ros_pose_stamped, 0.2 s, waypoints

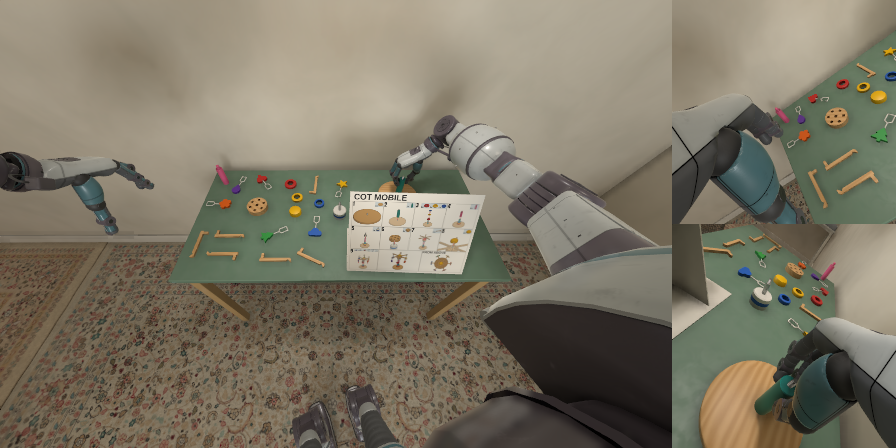R 726 -545 98, -1 0 -100, 37 93 0, 16, tips 20 43 152, 35 82 154, 8 75 154. L 660 332 358, 1 0 -100, -92 39 0, 119, tips 22 14 152, 30 -130 154, 6 -130 154. Base. Head -20 54. Camera 145 -25 777, 55 -20 -81, -34 -94 0
right_pose: {position: {x: 0.7257, y: -0.5447, z: 0.0982}, orientation: {x: -0.188, y: -0.982, z: -0.001, w: 0.004}}
right_gripper: {position: 0.0156}
right_thumb: {thumb_x: 0.0203, thumb_y: 0.0429, thumb_z: 0.1524}
right_index: {index_x: 0.0346, index_y: 0.0823, index_z: 0.1544}
right_middle: {middle_x: 0.0081, middle_y: 0.0754, middle_z: 0.1540}
left_pose: {position: {x: 0.6603, y: 0.3324, z: 0.3580}, orientation: {x: -0.553, y: 0.833, z: -0.001, w: 0.003}}
left_gripper: {position: 0.1190}
left_thumb: {thumb_x: 0.0215, thumb_y: 0.0136, thumb_z: 0.1519}
left_index: {index_x: 0.0299, index_y: -0.1296, index_z: 0.1536}
left_middle: {middle_x: 0.0058, middle_y: -0.1302, middle_z: 0.1545}
base: {forward: 0.0000, left: 0.0000, turn_left: 0.000}
head: {pan: -0.347, tilt: 0.944}

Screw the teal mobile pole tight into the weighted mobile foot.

right_pose: {position: {x: 0.7250, y: -0.5443, z: 0.0992}, orientation: {x: -0.256, y: -0.967, z: -0.005, w: -0.001}}
right_gripper: {position: 0.0009}
right_thumb: {thumb_x: 0.0239, thumb_y: 0.0651, thumb_z: 0.1444}
right_index: {index_x: 0.0325, index_y: 0.0711, index_z: 0.1514}
right_middle: {middle_x: 0.0080, middle_y: 0.0658, middle_z: 0.1501}
left_pose: {position: {x: 0.6602, y: 0.3325, z: 0.3584}, orientation: {x: -0.553, y: 0.833, z: 0.000, w: 0.003}}
base: {forward: 0.0002, left: 0.0001, turn_left: 0.000}
